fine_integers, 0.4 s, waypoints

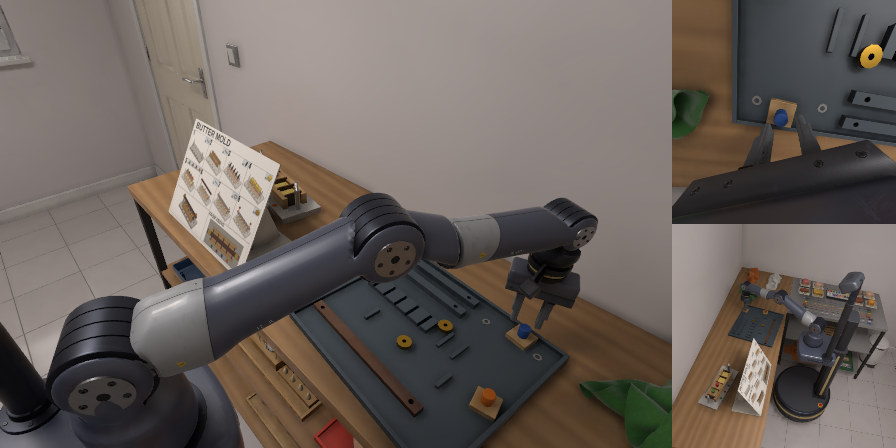R 691 -275 68, 0 0 -100, -35 94 0, 33. Base. Camera 69 -410 649, 55 61 -57, 74 -67 0
69088,-27518,6793,-5578,30888,52,3337,0,0,0

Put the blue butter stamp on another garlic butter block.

69098,-27332,6852,-5583,30890,13,3337,-3,-564,-2
